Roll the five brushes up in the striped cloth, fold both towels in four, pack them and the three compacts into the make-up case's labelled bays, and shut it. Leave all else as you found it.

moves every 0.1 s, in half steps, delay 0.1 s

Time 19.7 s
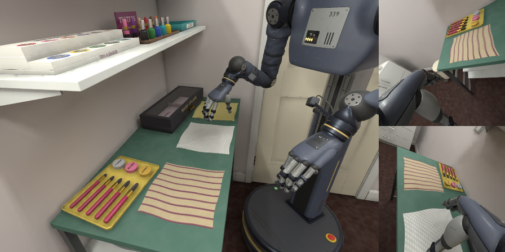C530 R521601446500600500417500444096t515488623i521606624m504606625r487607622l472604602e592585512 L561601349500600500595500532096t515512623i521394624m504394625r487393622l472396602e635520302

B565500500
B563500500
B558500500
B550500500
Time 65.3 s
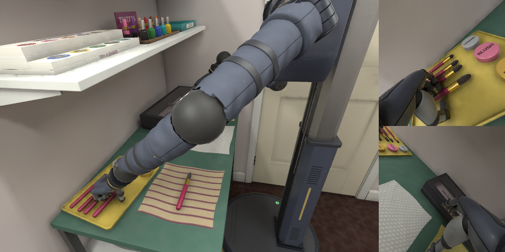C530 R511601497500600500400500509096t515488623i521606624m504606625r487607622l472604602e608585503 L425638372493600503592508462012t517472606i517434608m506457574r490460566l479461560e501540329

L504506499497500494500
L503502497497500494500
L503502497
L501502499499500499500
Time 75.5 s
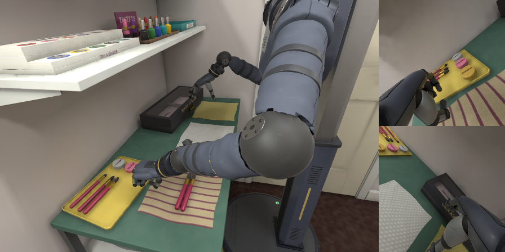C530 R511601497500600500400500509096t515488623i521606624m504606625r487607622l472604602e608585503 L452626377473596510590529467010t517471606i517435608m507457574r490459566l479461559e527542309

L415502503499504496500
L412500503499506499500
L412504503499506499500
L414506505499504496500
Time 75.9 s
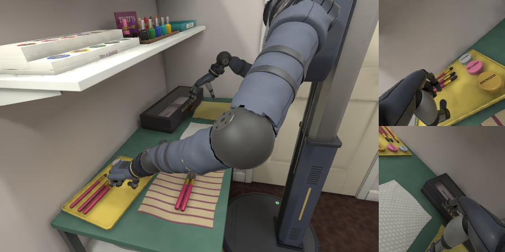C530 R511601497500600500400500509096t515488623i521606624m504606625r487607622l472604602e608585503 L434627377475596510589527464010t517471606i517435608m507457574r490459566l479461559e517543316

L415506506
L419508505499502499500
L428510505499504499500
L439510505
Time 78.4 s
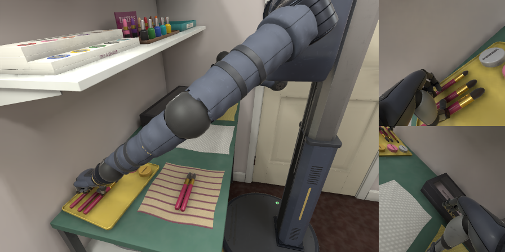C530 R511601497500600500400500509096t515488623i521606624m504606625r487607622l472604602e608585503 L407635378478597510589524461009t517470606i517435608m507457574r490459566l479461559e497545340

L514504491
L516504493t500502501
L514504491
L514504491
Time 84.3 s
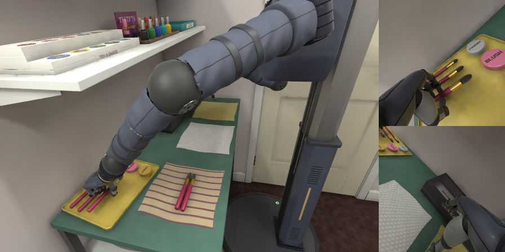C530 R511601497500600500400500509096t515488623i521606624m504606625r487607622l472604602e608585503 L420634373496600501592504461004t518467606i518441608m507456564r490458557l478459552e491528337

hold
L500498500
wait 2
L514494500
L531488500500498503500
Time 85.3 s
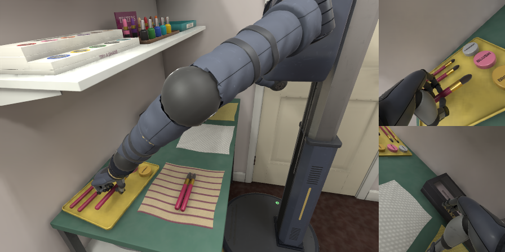C530 R511601497500600500400500509096t515488623i521606624m504606625r487607622l472604602e608585503 L430629373493600502593507463004t518467606i518441608m507456564r489458557l478459552e503531322

L564498504503498506500
L564500504501498507500
L564500504503496508500e541508470
L565500505504496507500e537506474
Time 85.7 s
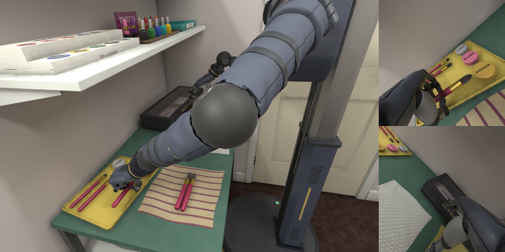C530 R511601497500600500400500509096t515488623i521606624m504606625r487607622l472604602e608585503 L444629373488599504593513465004t518467606i518441608m507456564r489458557l478459552e513534314

L564500510504498507500
L565502508503498506500
L565502508501498507500
L567500507501498507500
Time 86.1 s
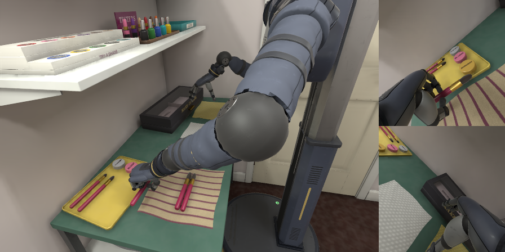C530 R511601497500600500400500509096t515488623i521606624m504606625r487607622l472604602e608585503 L455629374483598506593518467004t518467606i518441608m507456564r489458557l478459552e519535310

L567500507504496507500
L565502505504496507500
L564502504503498508500
L565502503503500508500
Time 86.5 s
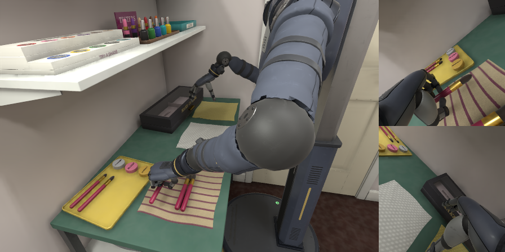C530 R511601497500600500400500509096t515488623i521606624m504606625r487607622l472604602e608585503 L471629376477597508592525470004t518467606i518441608m507456564r489458557l478459552e527537307

L566502501503498508500e518502493
L569504498503498508500e517504494
L572512495503500511500e520512497
L571518494503500511500
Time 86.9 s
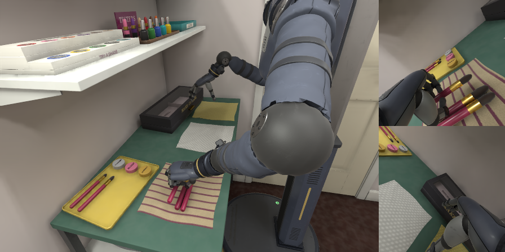C530 R511601497500600500400500509096t515488623i521606624m504606625r487607622l472604602e608585503 L483629376471595509591531471004t518467606i518441608m507456564r489458557l478459552e530537305

L551522497503498508500
L528524497501498504500
L510526499
L501524501
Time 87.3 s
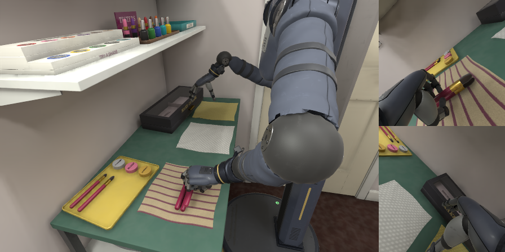C530 R511601497500600500400500509096t515488623i521606624m504606625r487607622l472604602e608585503 L494633375465593511589537473004t518467606i518441608m507456564r489458557l478459552e534541306

L500514500
L500504500
hold
hold
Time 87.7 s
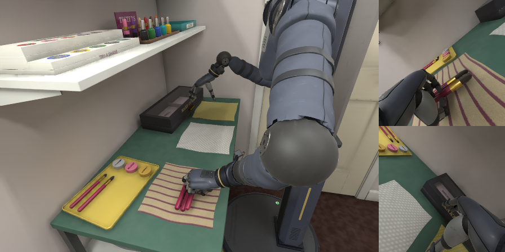C530 R511601497500600500400500509096t515488623i521606624m504606625r487607622l472604602e608585503 L494637375465593511589537473004t518467606i518441608m507456564r489458557l478459552e534543307

Lt500498499i501503499
Lt500499500i500501500
Lt500501500i500499500
Lt500502500i500498500
Lt500504501i500497499
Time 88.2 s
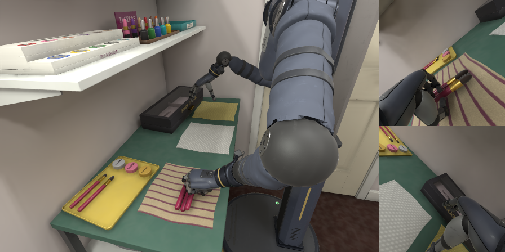C530 R511601497500600500400500509096t515488623i521606624m504606625r487607622l472604602e608585503 L494637375465593511589537473005t518467607i518440608m507456564r489458557l478459552e534543307

Lt500503500i499495500m500501503r500500502l500501502
Lm500500506r500501504l500500503
Lm500501507l500501504
Lm500500506l500500503
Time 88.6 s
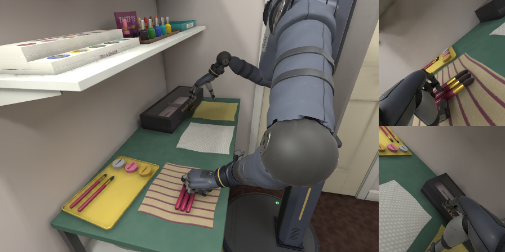C530 R511601497500600500400500509096t515488623i521606624m504606625r487607622l472604602e608585503 L494637375465593511589537473010t518471606i518436608m507456567r490458559l478459553e534543307

Lm500500504r500500502
Lr500500502l500500502
Lm500500502
Lr500500502
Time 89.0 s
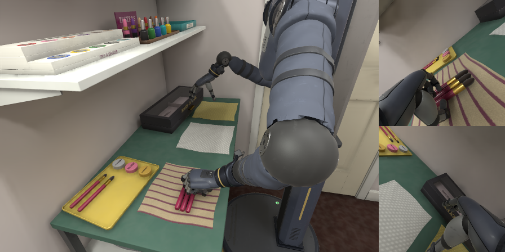C530 R511601497500600500400500509096t515488623i521606624m504606625r487607622l472604602e608585503 L494637375465593511589537473010t518471606i517435608m507457574r490459563l478460557e534543307

L500496500r500500502l501500501
L500480500
L497462500r500500502
L489462500l500501501
L477472500499502499500r500501501
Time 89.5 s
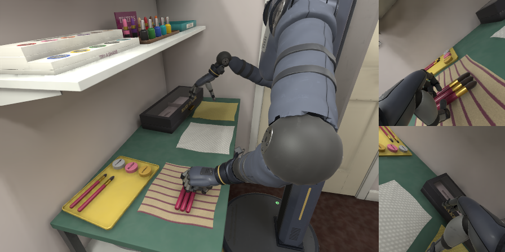C530 R511601497500600500400500509096t515488623i521606624m504606625r487607622l472604602e608585503 L494632375465593511589537473010t518471606i517435608m507457574r490459565l478460558e534541306

L453482502499502496500
L431484502499502493500l501501501
L411488502497504492500
L401490503497504492500e468490510
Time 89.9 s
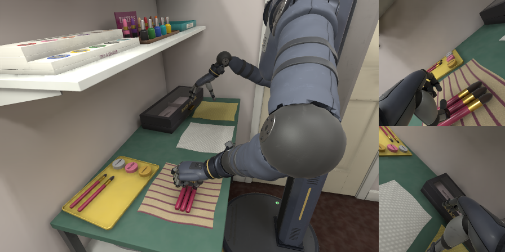C530 R511601497500600500400500509096t515488623i521606624m504606625r487607622l472604602e608585503 L485628375467594510590534471010t518471606i517435608m507457574r490460566l478461559e532537305

L395492503497502489500e459492516
L393494503497502489500
L400496505497504492500
L407496503497504492500
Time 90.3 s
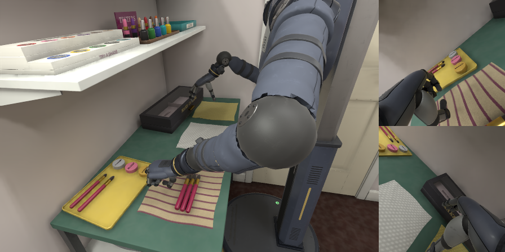C530 R511601497500600500400500509096t515488623i521606624m504606625r487607622l472604602e608585503 L463626376475596509591526469010t518471606i517435608m507457574r490460566l479461560e524535308

L410498503497504492500
L408502502497504492500
L407504503496504490500e437490544
L407504503496504490500e428480553
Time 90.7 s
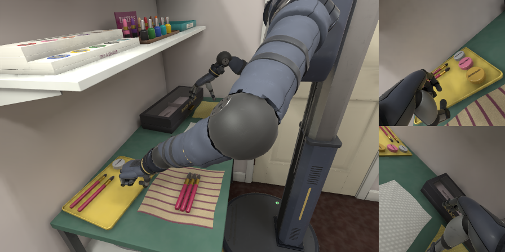C530 R511601497500600500400500509096t515488623i521606624m504606625r487607622l472604602e608585503 L443627377482598507592520465010t518471606i517435608m507457574r490460566l479461560e514536314

L408504505496504493500
L412508503496504493500
L421512503497504494500
L428512502499502496500
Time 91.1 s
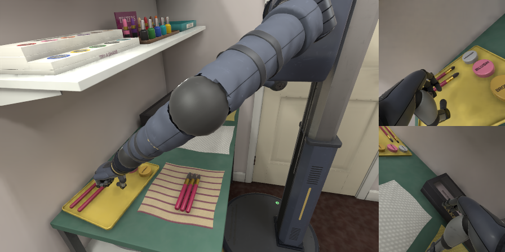C530 R511601497500600500400500509096t515488623i521606624m504606625r487607622l472604602e608585503 L424628377488599505591513461010t518471606i517435608m507457574r490460566l479461560e499532327

L442514502499502496500
L455514500
L473522502
L486526500
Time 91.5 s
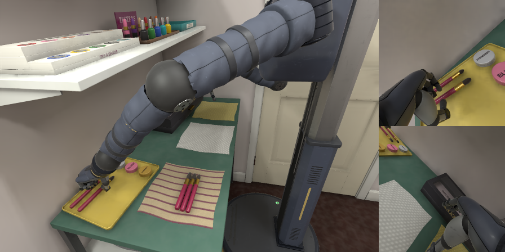C530 R511601497500600500400500509096t515488623i521606624m504606625r487607622l472604602e608585503 L411631378491599505591510459010t518471606i517435608m507457574r490460566l479461560e489530343

L494518500
hold
hold
hold
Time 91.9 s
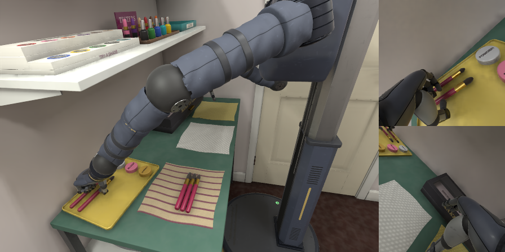C530 R511601497500600500400500509096t515488623i521606624m504606625r487607622l472604602e608585503 L409634378491600504591510460010t518471606i517435608m507457574r490460566l479461560e488533348

L501504499499500501500
L501506499
L501508499
L500506500
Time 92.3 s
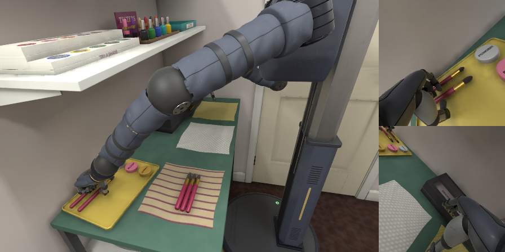C530 R511601497500600500400500509096t515488623i521606624m504606625r487607622l472604602e608585503 L409636378490599504591510460010t518471606i517435608m507457574r490460566l479461560e488534348

L500508500
L500508500
L500510500
L500510500499498499500
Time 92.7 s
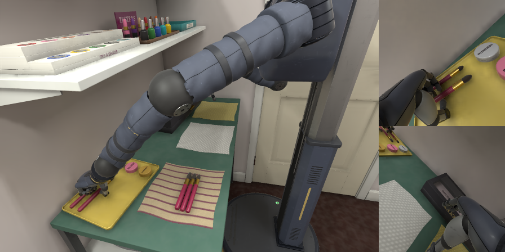C530 R511601497500600500400500509096t515488623i521606624m504606625r487607622l472604602e608585503 L409637378490599504591510460010t518471606i517435608m507457574r490460566l479461560e488535349

L500508500499500496500
L500506500499500496500
L503504500497500494500
L504504499497500494500
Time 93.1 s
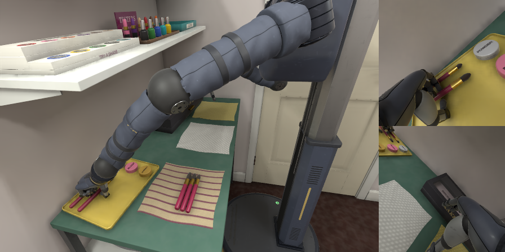C530 R511601497500600500400500509096t515488623i521606624m504606625r487607622l472604602e608585503 L410639378494600502591507460010t518470606i517435608m507457574r490460566l479461560e487535353

L504502499499500496500
L503504497499500496500
Lt500501501
hold
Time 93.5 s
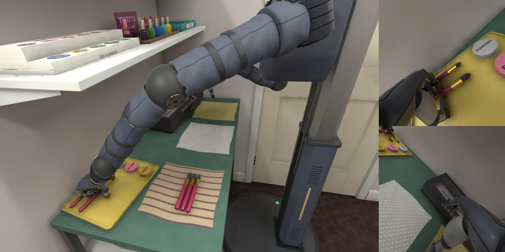C530 R511601497500600500400500509096t515488623i521606624m504606625r487607622l472604602e608585503 L410639377496600501591504460010t518470606i517435608m507457574r490460566l479461560e486534355

hold
Lt500496501i501505500
L501502499
Lt500496500i501505500
Li500505500
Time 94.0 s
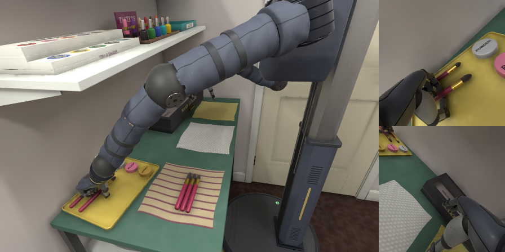C530 R511601497500600500400500509096t515488623i521606624m504606625r487607622l472604602e608585503 L410639377497600501591504460006t518468606i518438608m507457574r490460566l479461560e486534356

Lt500502500i500501500
L500500500t500501499i500502499m500500499r500500499l500499499
L500502500t500499498i500502498m500500497r500500497l501500497
hold
Lt500496499i500503499m500500497r500500497l501500497
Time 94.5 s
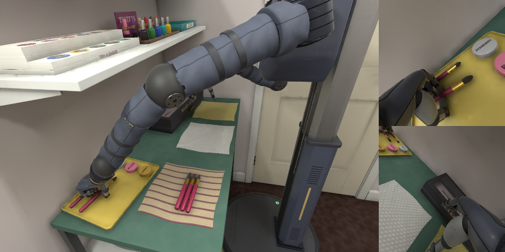C530 R511601497500600500400500509096t515488623i521606624m504606625r487607622l472604602e608585503 L410639377497600501591504460004t518467605i518441607m507457572r490460564l479461557e486534356

Lm500500497r500500497l500500497
Lm500500497
Li500504499m500500497r500500497l500500498
L500500500i501504499m500500497r500499497l501499498
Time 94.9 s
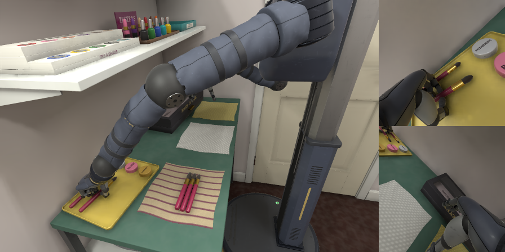C530 R511601497500600500400500509096t515488623i521606624m504606625r487607622l472604602e608585503 L410639377497600501591504460003t518466606i518441607m507456569r490460561l479461555e486534356

L500498500m500500497
L500496500
L500490500m500499498r500499499l500499499
L500484500
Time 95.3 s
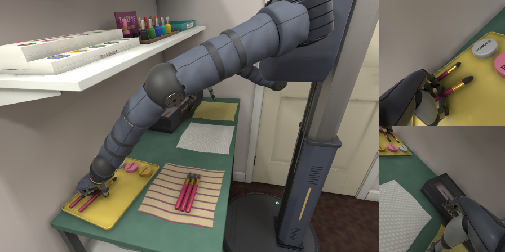C530 R511601497500600500400500509096t515488623i521606624m504606625r487607622l472604602e608585503 L410639377497600501591504460002t518466606i519442608m507456566r490460559l479460553e486533355

L500482500t500497499i500504498r500499499
L501484501
L500484500
L500486500
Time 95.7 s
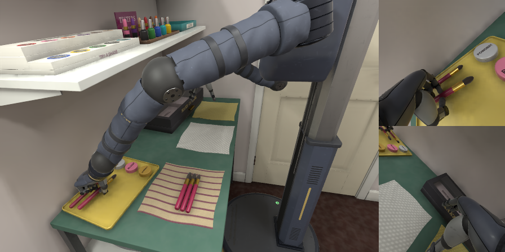C530 R511601497500600500400500509096t515488623i521606624m504606625r487607622l472604602e608585503 L410635377496600501591504460002t517466606i518442608m507455565r490459558l479459552e485529353

L500488500
L500492500
L500494500
hold
